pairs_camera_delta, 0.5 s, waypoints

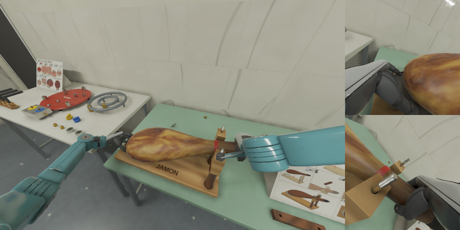R 258 152 455, 22 73 64, 32 -68 66, 18, tips 16 30 122, 23 68 124, 4 60 123. L -235 167 682, 85 52 13, -24 58 -78, 60, tips 14 5 124, 15 -97 126, 6 -44 74. Base. Head 14 37. Camera 614, 0 -80 -61

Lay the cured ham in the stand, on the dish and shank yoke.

R: position x=-1 y=-5 z=-4 rotation rx=+0.0 ry=-0.3 rz=-0.4 grip=-15 thumb thumb_x=+5 thumb_y=+22 thumb_z=-7 index index_x=-2 index_y=-20 index_z=-6 middle middle_x=+0 middle_y=-2 middle_z=-2 | L: position x=+0 y=+0 z=-1 rotation rx=+0.1 ry=+0.0 rz=-0.1 grip=+5 thumb thumb_x=-4 thumb_y=+4 thumb_z=-2 index index_x=+0 index_y=+0 index_z=+0 middle middle_x=+1 middle_y=+1 middle_z=+1 | base forward=+0 left=+0 turn_left=+0.0 | head pan=-0.2 tilt=+0.0
